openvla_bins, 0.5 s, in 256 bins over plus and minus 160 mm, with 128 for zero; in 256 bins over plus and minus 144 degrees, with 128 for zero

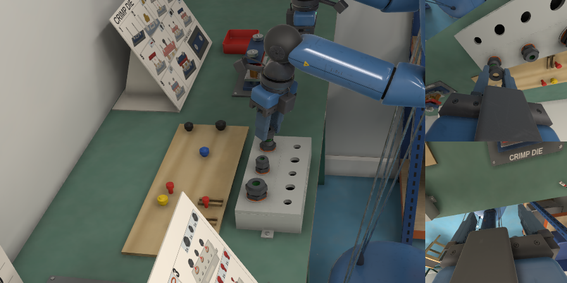R 235 -224 1609, 8 83 55, 21 -56 80, 94. L 121 -26 1393, -7 74 67, -72 42 -55, 31. Base. Camera 857, -8 -83 -55

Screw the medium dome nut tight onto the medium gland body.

128 128 128 128 128 128 255 131 131 133 128 126 126 2 128 128 128
